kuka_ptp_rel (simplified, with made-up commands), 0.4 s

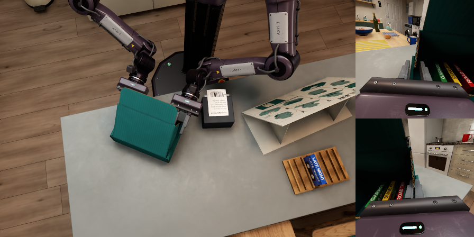R joints 37 29 -110 88 82 -38 42, 518 -109 109, 99 -1 -15, -1 -100 -1, 2. L joints 34 30 -107 91 83 -37 38, 507 107 113, 99 1 -17, 1 -100 1, 26. Torso joints 820. Base. Camera 772 216 1075, -30 -12 -95, -37 93 0

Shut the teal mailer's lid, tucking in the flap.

R: PTP_REL {A1 0.04, A2 -0.05, A3 0.07, A4 -0.34, A5 -0.41, A6 -0.07, A7 0.45}
R: GRIP(0.2)
L: PTP_REL {A1 -7.61, A2 14.38, A3 10.15, A4 24.95, A5 -7.85, A6 -4.04, A7 -14.75}
L: GRIP(31.2)
